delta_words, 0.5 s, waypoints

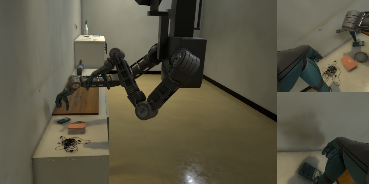R -494 608 1646, 0 100 0, -86 0 50, 68, tips 14 5 124, 21 88 125, 4 89 125, -12 89 122. L -216 396 1426, 0 100 0, 99 0 15, 96, tips 15 12 123, 21 -106 124, 4 -106 125, -13 -107 122. Base. Camera 715, 1 28 96, 100 -4 0

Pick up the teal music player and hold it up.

R left 1 down 96 away 2 ccw 1 open 1t500500500i500500500m500500500r500500500 L right 0 B500500500
